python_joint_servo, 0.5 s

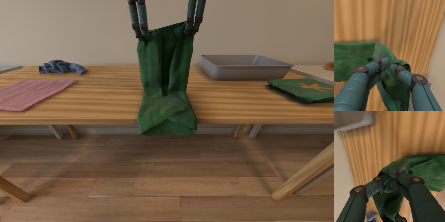R joints 106 41 -77 73 78 -77 -123, 648 -75 242, 43 0 -90, -90 0 -43, 0, tips 0 -9 146, 12 4 148, -12 5 147. L joints 122 39 -107 74 -80 59 59, 644 73 227, 42 0 -91, 91 0 42, 0, tips 0 7 147, 12 -6 148, -12 -6 147. Torso joints 468. Base. Head 0 34. Camera 196 0 236, 82 0 -57, 0 -100 0
right.servo_j([1.855, 0.707, -1.343, 1.280, 1.369, -1.350, -2.139])
right.gripper.move(0.000)
right.move_thumb(0.000, -0.009, 0.146)
right.move_index(0.012, 0.004, 0.148)
right.move_middle(-0.012, 0.005, 0.147)
left.servo_j([2.132, 0.684, -1.875, 1.285, -1.398, 1.034, 1.026])
left.gripper.move(0.000)
left.move_thumb(0.000, 0.007, 0.147)
left.move_index(0.012, -0.006, 0.148)
left.move_middle(-0.012, -0.006, 0.147)
torso.move(0.468)
base.move(0.000, 0.000, 0.000)
head.move(-0.001, 0.602)

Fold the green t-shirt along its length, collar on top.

right.servo_j([1.834, 0.764, -1.355, 1.454, 1.305, -1.337, -2.012])
right.move_thumb(0.000, 0.007, 0.139)
right.move_index(0.012, -0.009, 0.142)
right.move_middle(-0.012, -0.005, 0.142)
left.servo_j([2.170, 0.729, -1.930, 1.459, -1.499, 0.961, 1.191])
left.move_thumb(0.000, -0.009, 0.139)
left.move_index(0.012, 0.008, 0.142)
left.move_middle(-0.012, 0.006, 0.142)
